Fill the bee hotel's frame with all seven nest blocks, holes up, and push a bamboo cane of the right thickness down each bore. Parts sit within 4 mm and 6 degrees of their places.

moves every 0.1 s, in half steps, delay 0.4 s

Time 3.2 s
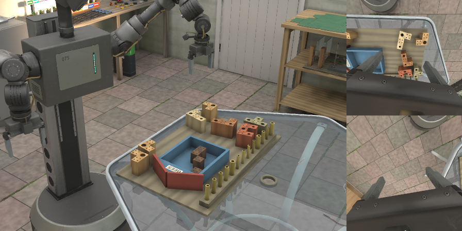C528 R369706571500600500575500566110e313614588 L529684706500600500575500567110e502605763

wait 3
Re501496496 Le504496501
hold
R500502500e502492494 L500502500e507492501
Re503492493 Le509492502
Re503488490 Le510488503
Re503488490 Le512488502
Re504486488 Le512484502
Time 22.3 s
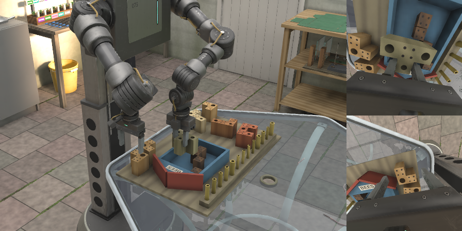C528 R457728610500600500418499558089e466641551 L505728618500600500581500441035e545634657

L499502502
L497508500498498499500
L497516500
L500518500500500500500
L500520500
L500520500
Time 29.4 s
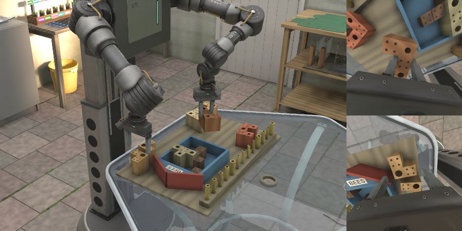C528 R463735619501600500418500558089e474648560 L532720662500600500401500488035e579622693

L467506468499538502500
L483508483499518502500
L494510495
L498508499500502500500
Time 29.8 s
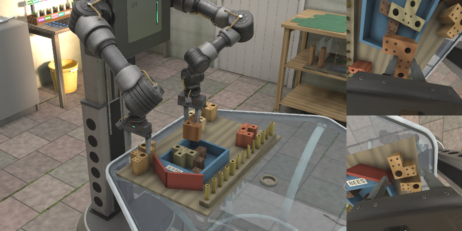C528 R463735619501600500418500558089e474648560 L516720647501600500412501548035e565621671

hold
hold
hold
hold
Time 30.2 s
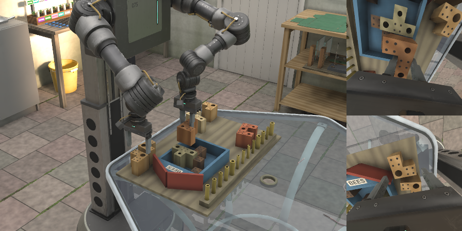C528 R463735619501600500418500558089e473648560 L512722644500600499419500559035e561622666

R502502501 L500502500
R502506501 L500506500
R500510500 L500510500
R498512499 L500512500
R501514498 L500514500
R501516498 L500518500
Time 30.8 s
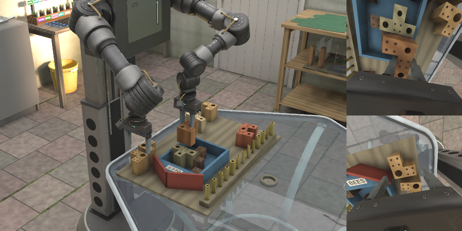C528 R463735619501600500418501558089e473648560 L512723644500600500419500559035e561623666

R500516500e491506498 L499524502
R499516502e493508499 L499528502
R499516502e493508499 L500530500
R500516500 L500532500
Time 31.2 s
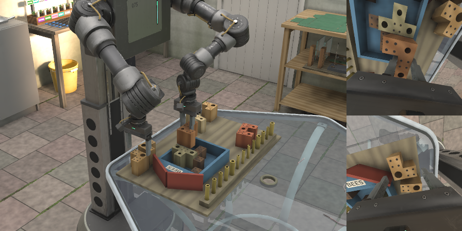C528 R463737619501600500418500558089e472649560 L512725644500600500419500559035e560625666

R500514500 L500540500
R500512500 L500546500
R499512502 L500544500
R500510500 L500532500
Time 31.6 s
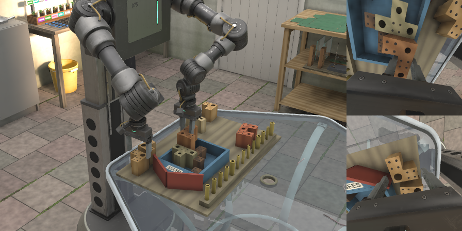C528 R463741619501600500418500558089e470651560 L512731644500600500419500559035e559629667

R500506500 L500520500
R500502500500500500460 L500510500500500500510
R500502500500500500460
R500502500500500500460
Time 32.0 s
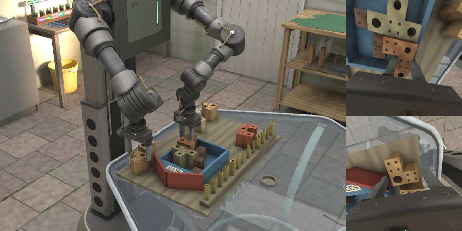C528 R463743619501600500418500558089e468652560 L512740644500600500419500559035e557636668

R500500500500500500460
R500498500500500500460
R500498500500500500490
R500494500500500500490 L500494500
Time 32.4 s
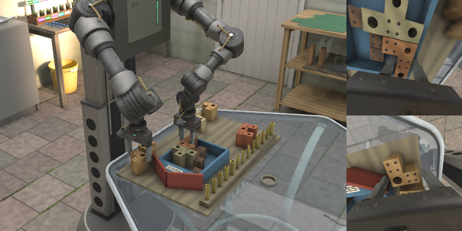C528 R463744619501600500418500558087e467653560 L512743644500600500419500559045e557638669

R499464502500500500490 L500468500
R502432501500498500500 L500440503500498500508
R508408499500488500500 L504430514500494500500
R517406498500474500500 L506440531500484500500
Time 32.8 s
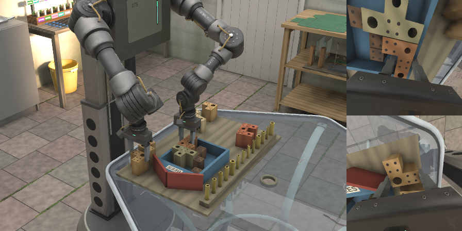C528 R463744619501600500418500558071e467653559 L512743644500600500419500559045e557638669

R525424497499444502500e571418514 L516460567500460500500e538478533
R534452496499414502500e557424513 L522480600500436500500
R538472495498398499500e532446505 L526496624500418500500
R538482495500396500500e511466496 L527500632500412500500
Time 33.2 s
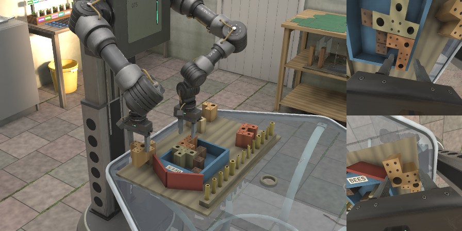C528 R464731618501600501416500554071e474646560 L513732645500600500418500557053e559631668

R536488493500396500500e502476491 L525500634502410501500
R536492493498396499500e503480493 L525500634502410501500
R537494496500396497500e501484496 L524506630500412500500e540534632
R537496496500396497500e503484497 L524510620501418498500e531538643
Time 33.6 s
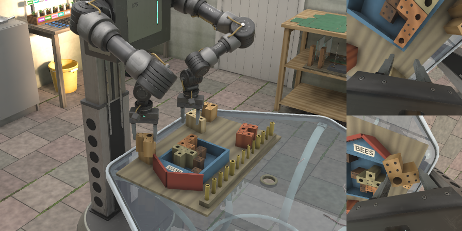C528 R471722618500600500400500498071e485632562 L517728665500600499401500515053e568630679

R537498496500396500500e501484496 L517518593500438500500e516536629
R538498495498396499500e503486497 L512526561500460500500e504532606
R536500493500394500500e498496496 L506528531500480500500e495530576
R535500492501394498500 L504524511e491524549
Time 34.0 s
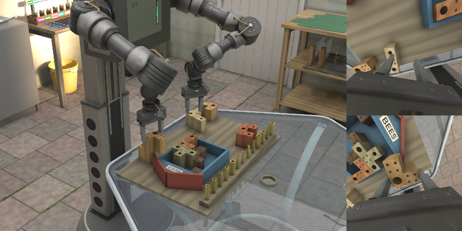C528 R478720616501600500426501432071e485628561 L522728691500600499411500455053e578635702

R536500493501394498500 L500516503e492516522
R536500493500396497500 L500510500e494508508
R538500495498394499500 L500504500500500500500e497504503
R535502495498400499500 Le499502502
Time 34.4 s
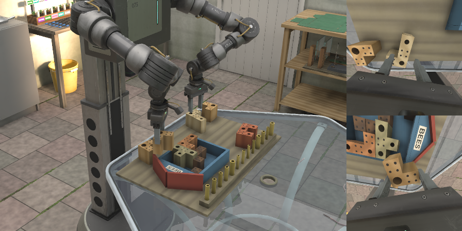C528 R486720616500600500490500400071e486626560 L524733703500600499426499433053e580642725

R528506497498424499500
R518508497500452500500
R510508498500476500500
R503508500
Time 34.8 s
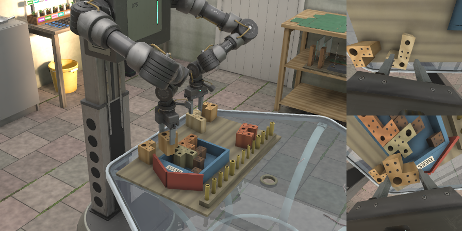C528 R493720614500600500559500419071e487624560 L524735703500600499425500433053e579644728

hold
hold
R500498500
hold
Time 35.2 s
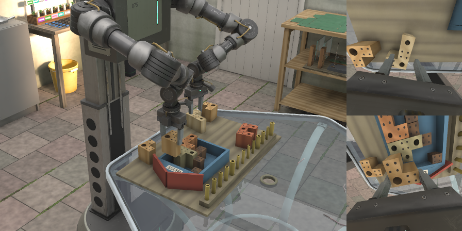C528 R496722614500600500581500441071e488623561 L524735703500600499425500433053e579645728

hold
R497502497 L500504500
R497506497502500501500 L500508500
R497510497 L500510500
R498512499 L500512500
R500516500 L500514500
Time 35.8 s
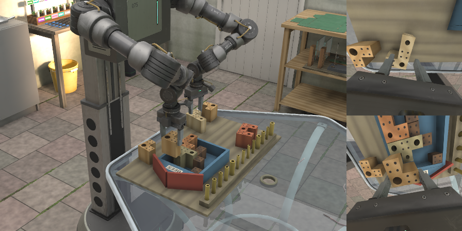C528 R496723614500600500581500441071e488624561 L524735703500600499425500433053e579645728

R500520500 L500514500
R500524500 L500516500
R500528500 L500516500
R500530500 L500516500
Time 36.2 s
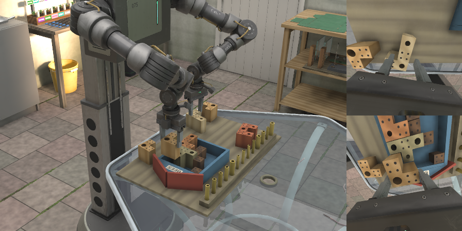C528 R496725613500600501581501441071e487625561 L524737703500600500425500433053e578646729

R500534500 L500516500
R500540500 L500514500
R500546500 L499512502
R499542502 L500510500
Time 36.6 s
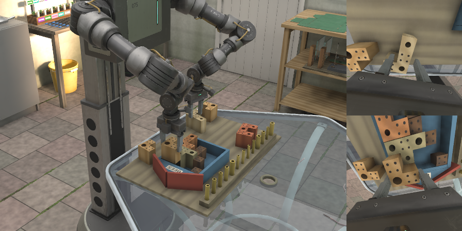C528 R496730613500600501581501441071e486629561 L524740703500600499425500433053e577648731

R498532499 L500510500
R500520500 L500506500
R500510500498500499510 L500504500500500500460
L500502500500500500460
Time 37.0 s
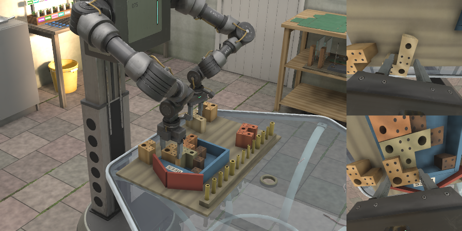C528 R496739613500600501581501441071e484635562 L524743703500600500425500433053e576649733

R500500500500500500500 L500502500500500500460
L500500500500500500460
L500500500500500500465
hold
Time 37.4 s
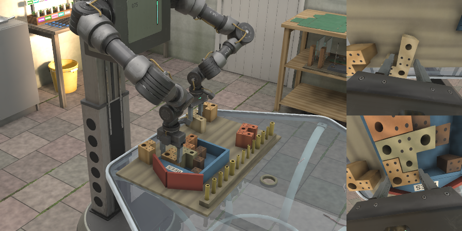C528 R496743614500600500581500441071e483639563 L525745703500600500425500433052e576650733

R500494500 L500494500
R499468502 L499466502
R497440503500502500472 L500432497500498500500
R492432507500512500500 L502404478500488500500
R483440512500526500500e514462499 L509392454501474498500e528422386
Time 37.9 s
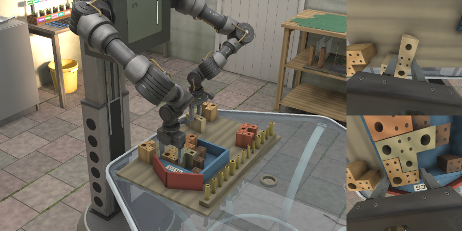C528 R496743613500600500581500441081e483639563 L525745703500600500425500433035e576650733

R468462520500554500500 L518410417501452498500e519416371
R460480527500580500500 L525442386501430498500e506426381
R456494532502596501500 L524474368502416501500e494450405
R458498533502600501500 L528488363500412500500e487466420
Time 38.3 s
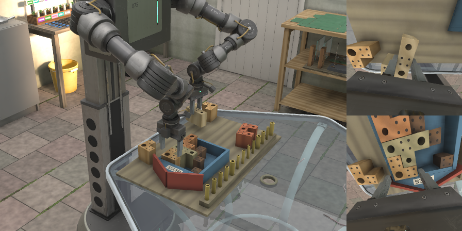C528 R496733614500600500579500438067e485633562 L525733702500600499427499431035e579644728

R455500533500600503500 L528496363498412499500e481480428
R452502533499600502500 L528498361498410499500e477482427
R454504532499600502500 L527496362497412500500e472470420
R456510532500598500500e523516539 L528496363497412500500e468476422
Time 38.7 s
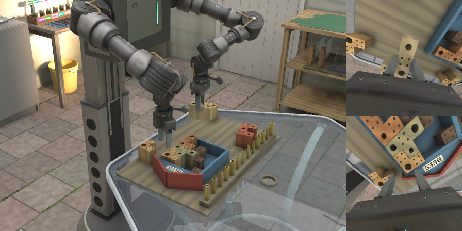C528 R489728619501600501541500409053e486633563 L529721682500600500463500407035e581630705

R460518527500586500500e521514538 L529496366498414499500e461490427
R467524522500572500500e509524530 L526498372500418500500e456506431
R479526516500544500500 L522500397500434500500e458510443
R489522507500520500500 L515502424498452499500e467508458
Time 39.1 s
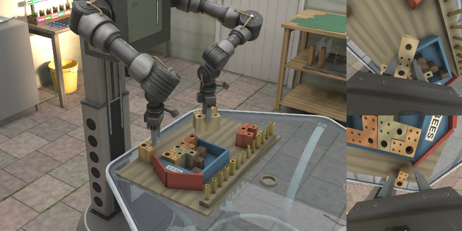C528 R479728626500600500473500404053e487639568 L535720654500600500524500403035e576626690

R496516502 L509506454498470499500
R499510502 L506510477498486499500
L503510493
L500508500
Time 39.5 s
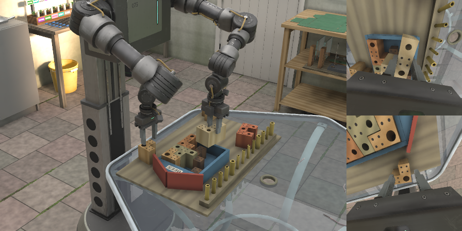C528 R473732630501600500431501428053e489643574 L540720629500600500572500430035e568625676

R500500500 L499504502500500500500
hold
hold
hold
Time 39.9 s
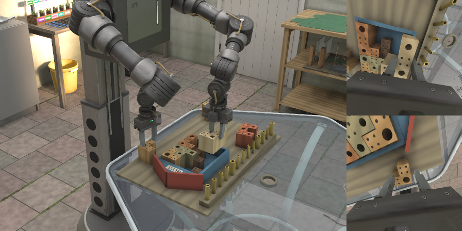C528 R472735630501600500429501429053e488645574 L542722622501600500581499441035e565627672

hold
L500500500
L500504500
L498510499
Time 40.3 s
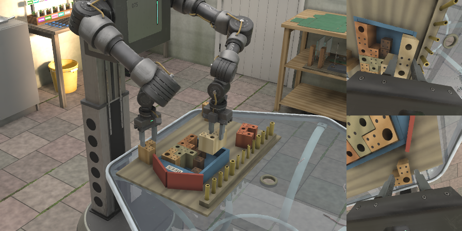C528 R472735630501600500429501429053e488645574 L541722623501600500581499441035e565627672

L498512499
L500516500
L502518501
L499524502
L499526502
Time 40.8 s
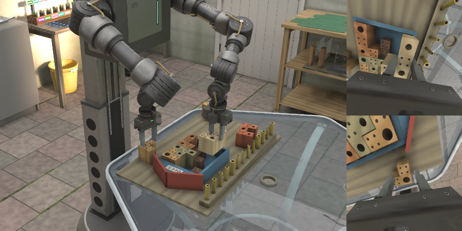C528 R472735630501600500429501429053e488645574 L541724622501600500581499441035e564628672

L500530500
L503532500
L500542500
L499548502
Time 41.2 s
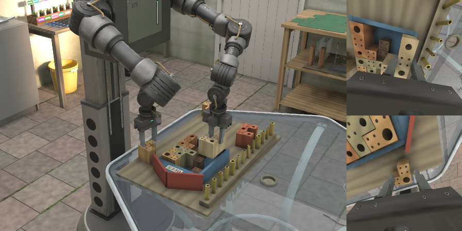C528 R472735630501600500429501429053e488645574 L541728622501600500581499441035e563630672

L498542499
L498532499
L500518500
L499510502500500500510
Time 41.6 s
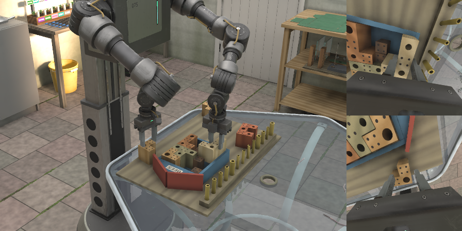C528 R472735630501600500429501429053e488645574 L542735622501600500581499441035e561635672

L500502500
L500500500
hold
L500494500
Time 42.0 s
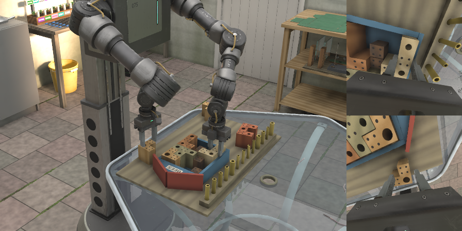C528 R472735630501600500429501429053e488645574 L541742622501600500581499441035e558640671

L500468500
L502438504500500500508e527456504
L508428512
L519438528500498500500
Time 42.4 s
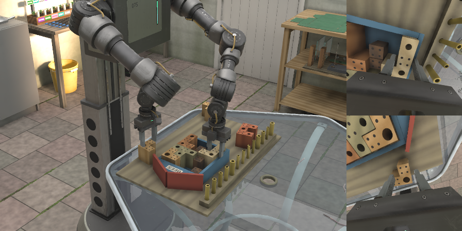C528 R472735630501600500429501429053e488645574 L541743622501600500581499441045e558640671

L540462556500494500500
L563480584502490501500
L577496606502488501500
L582500612499486502500e563486613
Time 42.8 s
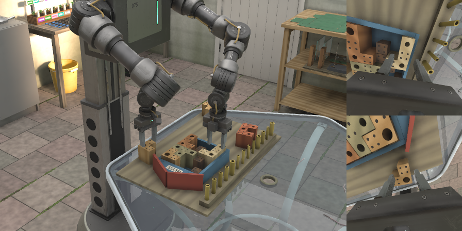C528 R472735630501600500429501429053e488645574 L542731624501600499581499441053e562633672

L580502614499486502500
L580500611500486500500
L578502607500488500500
L575506602500488500500
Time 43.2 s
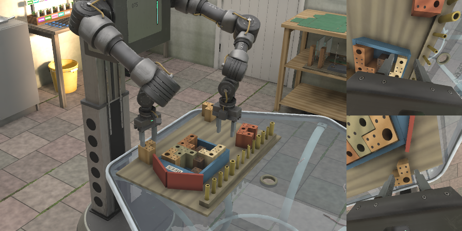C528 R473735630501600500429501429053e488646574 L555727641501600500584499447053e574630687

L557518579502490501500
L538526554
L519528528500498500500
L508522509e499506504
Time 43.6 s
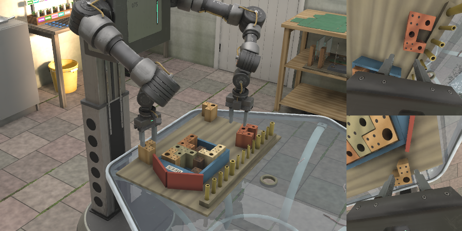C528 R472735630501600500429501429053e488645574 L571728663500600499589499455053e583627711

L502516501
L501510498
hold
hold
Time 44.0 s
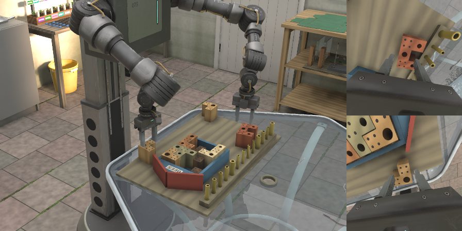C528 R473735630501600500429501429053e488645574 L578733673500600499591500458053e585628723

hold
hold
hold
L500516500
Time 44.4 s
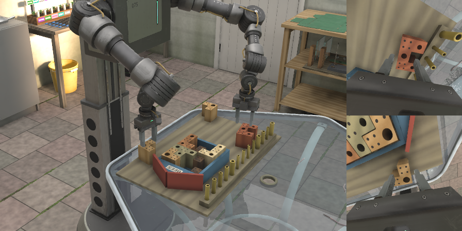C528 R472735630501600500429501429053e488645574 L578735673500600499591500458053e585629723

L500532500
L499544502
L500540500
L498530499
L500518500501500498460
L500506500500500500460
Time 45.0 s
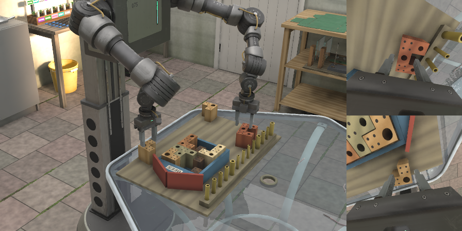C528 R472735630501600500429501429053e488645574 L578739673500600499591500458053e584631722

L499502502500500500460
L500500500500498500460
L500500500500500500464
L500500500500500500500
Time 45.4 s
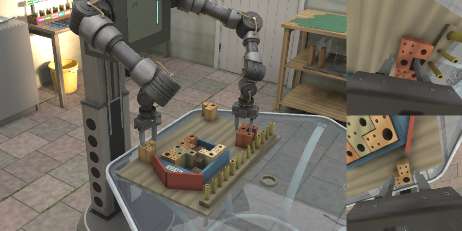C528 R472735630501600500429501429053e488645574 L578744673500600500591500458053e582635720

L500494500
L498468499
L495434496500502500500
L482402488500516500500e520436504
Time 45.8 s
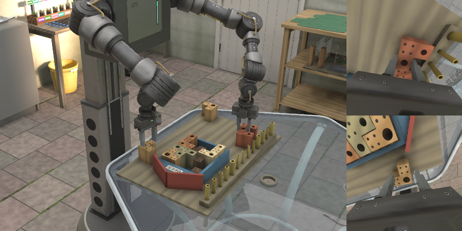C528 R472735630501600500429501429053e488645574 L578744673500600500591500458035e582635721

L463390475500534500500e519430487
L440410459500562500500e510442456
L423442446500586500500e499462432
L414472438501598498500e488480413
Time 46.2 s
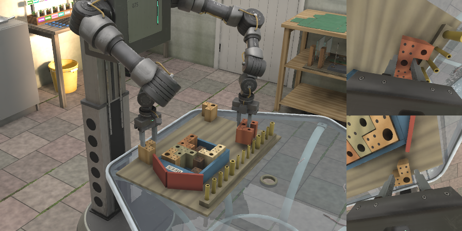C528 R473735630501600500429501429053e488645574 L577736673500600500590500457035e583632722

L414488438501600498500e479492406
L413498440500600500500e471500405
L414498441500600500500e467498407
L411498441500600500500e460496403
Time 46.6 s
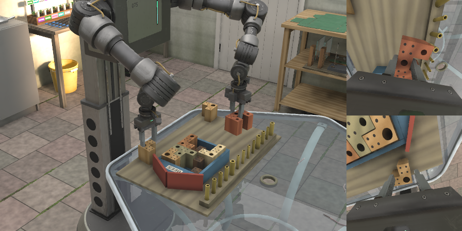C528 R472735630501600500429501429053e488646574 L565720664500600499561499421035e586621715

L416498442500596500500e456494408
L426500448500582500500e458498422
L443502459500564500500e464500440
L463506475499540502500e476500463
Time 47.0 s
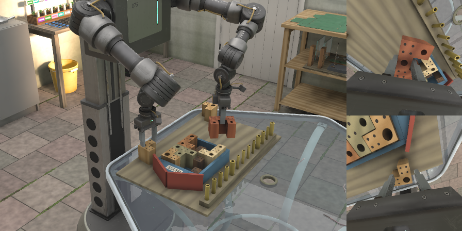C528 R473735630501600500429501429053e488645574 L548720652501600500496500400035e581620696

L482508488499520502500e487504481
L494508498
L497506500500502500500
L500504500
